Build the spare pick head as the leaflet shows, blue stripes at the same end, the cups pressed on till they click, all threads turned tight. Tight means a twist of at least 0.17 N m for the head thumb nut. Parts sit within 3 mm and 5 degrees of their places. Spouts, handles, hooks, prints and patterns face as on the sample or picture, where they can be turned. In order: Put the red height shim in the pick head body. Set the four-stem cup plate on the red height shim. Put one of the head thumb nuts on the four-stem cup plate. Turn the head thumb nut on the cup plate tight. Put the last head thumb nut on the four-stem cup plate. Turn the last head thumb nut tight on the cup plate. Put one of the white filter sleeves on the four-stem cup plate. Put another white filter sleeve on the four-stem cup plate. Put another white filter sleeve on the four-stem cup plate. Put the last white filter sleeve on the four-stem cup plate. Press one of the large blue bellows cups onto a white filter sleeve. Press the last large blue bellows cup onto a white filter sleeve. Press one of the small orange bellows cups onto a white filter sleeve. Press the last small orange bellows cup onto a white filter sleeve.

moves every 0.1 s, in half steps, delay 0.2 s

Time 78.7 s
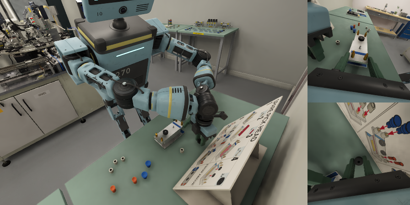C537 R540638355500600500542500409024e463575367 L518634379431537438433500575054e569593486

R482472510500418503500
R479478513501412502500
R476480513501412502500
R475482514501412502500
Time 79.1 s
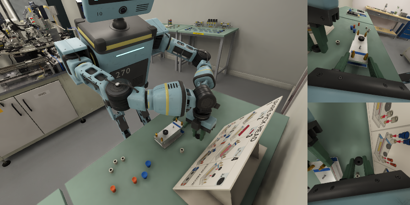C537 R536632357500600499582500443024e458573361 L518634379431537438433500575054e569593486

R473484515501412502500
R473486515500412500500
R472486514500412500500
R472488517501412502500
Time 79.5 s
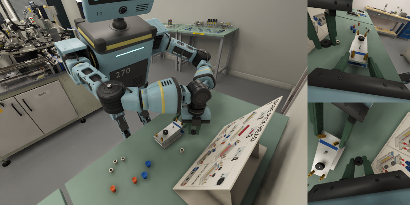C537 R531628360500600499600500506024e453571355 L518634379431537438433500575054e569593486

R472490517501412502500
R472492517500412500500
R471492515500412500500
R472490517500412503500
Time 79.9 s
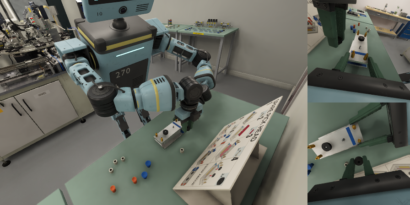C537 R525625363500600499574500567024e447569350 L518634379431537438433500575054e569593486

R473490515500414503500
R476494513500428500500
R481496509500446500500
R490498506501466502500
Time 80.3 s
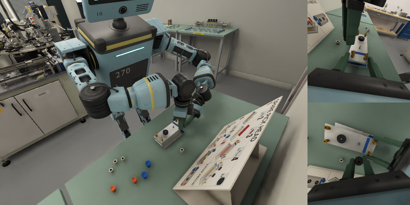C537 R519623367500600499518501598024e443568347 L518634379431537438433500575054e569593486

R495498504501482502500
hold
R500500500500498500500
R500500500
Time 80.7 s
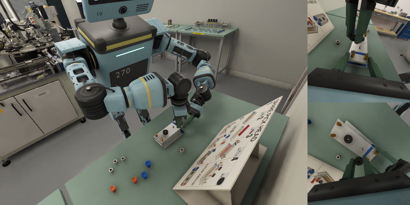C537 R516623368500600500495500600024e442567346 L518634379431537438433500575054e569593486

hold
hold
R487502509
R475504517
R475510517
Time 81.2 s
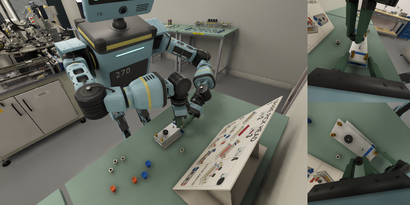C537 R515623369500600500495500600024e441567346 L518634379431537438433500575054e569593486

R481516514
R489518509
R497514503
R500512500
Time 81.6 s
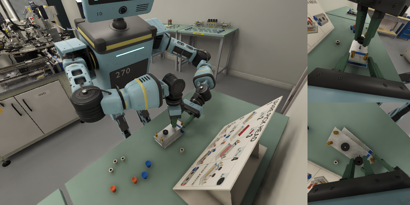C537 R511626372500600499495501600024e439569345 L518634379431537438433500575054e569593486

R500512500
R500514500
R500514500
R500514500
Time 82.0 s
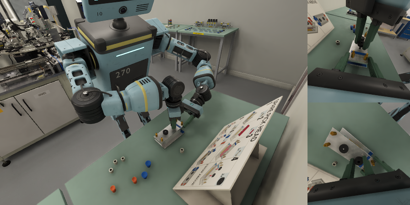C537 R511629372500600500495500600024e439570345 L518634379431537438433500575054e569593486

R498510501
hold
hold
R500508500500548500500
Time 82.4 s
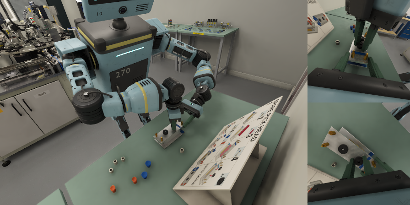C537 R511630372500600499495501600024e439571345 L518634379431537438434500575054e569593486

R500508500500596500500
R500508500500614500500
R500508500500616500500
R500508500500616500500
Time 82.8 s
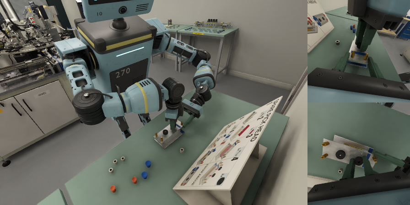C537 R511630372500600499549500587024e439573345 L518634379431537438434500575054e569593486

R500508500500616500500
R500508500500618500500
R500508500500618500500
R500508500500616500500
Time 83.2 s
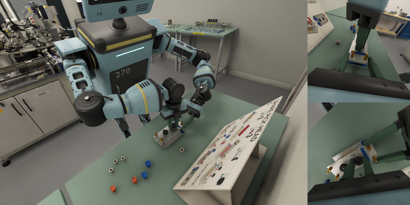C537 R511630372500600500598500519024e439575346 L518634379431537438434500575054e569593486

R500508500500616500500e497526505
R500508500499618498500
R500506500499618498500
R500506500500616500500
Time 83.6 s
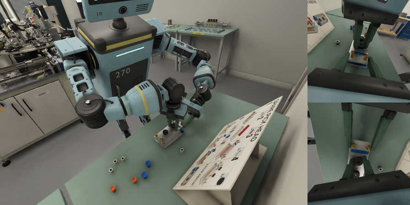C537 R511630372500600500577500437024e438579347 L518634379431537438433500575054e569593486

R500506500499616498500
R500506500499616498500
R500506500500616500500
R500506500499616498500
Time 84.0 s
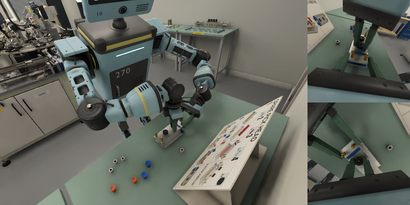C537 R511630372500600500502500400024e438583348 L518634379431537438434500575054e569593486

R500506500499618498500
R500506500500618500500
R500506500500616500500
R500506500500616500500
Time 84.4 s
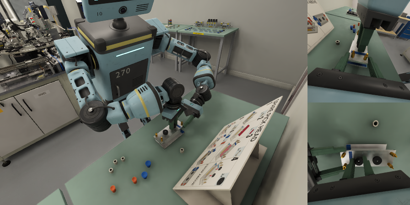C537 R511630372500600500424500435024e438588350 L518634379431537438434500575054e569593486

R501504502500616500500
R501502502500616500500
R501502502499618498500
R500500500499618498500
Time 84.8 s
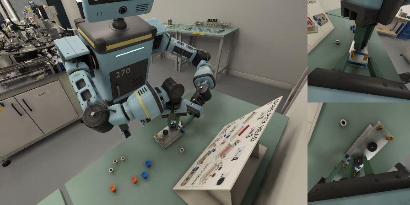C537 R511630372500600500401500515024e438593352 L518634379431537438434500575054e569593486

R500500500500608500500
R500498500500566500500
R501498502499524498500
hold
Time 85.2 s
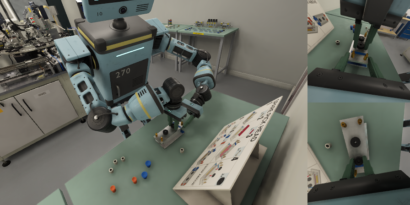C537 R511631372499600500436500577024e439598355 L518634379431537438434500575054e569593486

hold
R501500502500450500510e496460474
R501500502500402500508e494434460
R499500498500386500500e495434464
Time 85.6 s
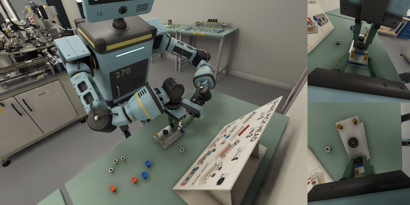C537 R511630372500600499420500561034e439594353 L518634379431537438433500575054e569593486

R499500498500384500500
R499500498500384500500
R497500500500384500500
R499500498500386500500
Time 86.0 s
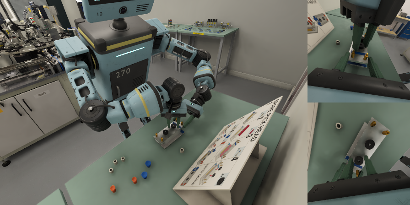C537 R511630372500600499401500488032e438584348 L518634379431537438433500575054e569593486

R500500500500386500500
R500500500500386500500
R500500500498384501500
R500500500498384501500
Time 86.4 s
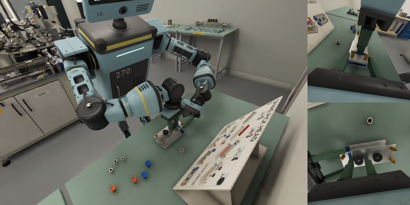C537 R511630372500600499444500417032e438580347 L518634379431537438433500575054e569593486

R501500502501384502500
R500500500501384502500
R500498500500384500500
R500500500500384500500
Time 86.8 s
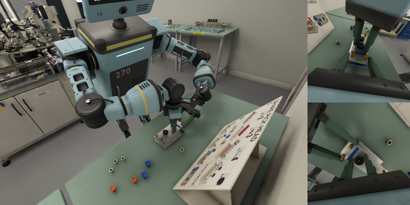C537 R511630372500600499528499404032e439577346 L518634379431537438433500575054e569593486

R500500500500386500500
R500500500500386500500
R498500501501384502500
R500500500501384502500
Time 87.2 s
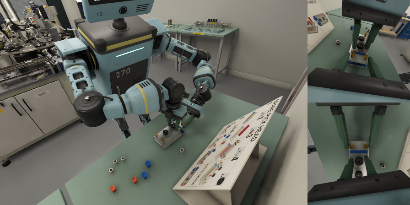C537 R511630372500600499592499460032e439574345 L518634379431537438433500575054e569593486

R500500500500386500500
R500500500500386500500
R500500500500384500500
R500500500500384500500
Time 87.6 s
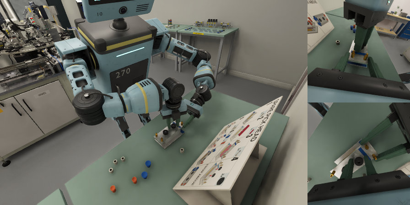C537 R511630372500600499590500544032e439572345 L518634379431537438433500575054e569593486

R500500500500384500500
R500498500500386500500
R499500498498394501500
R499500498498432501500
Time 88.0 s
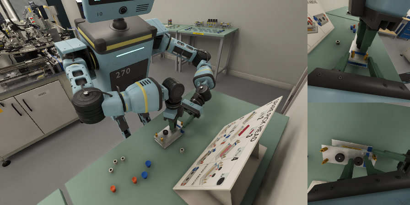C537 R511630372501600500524500597032e439570345 L518634379431537438433500575054e569593486

hold
hold
hold
R501500502500548500468
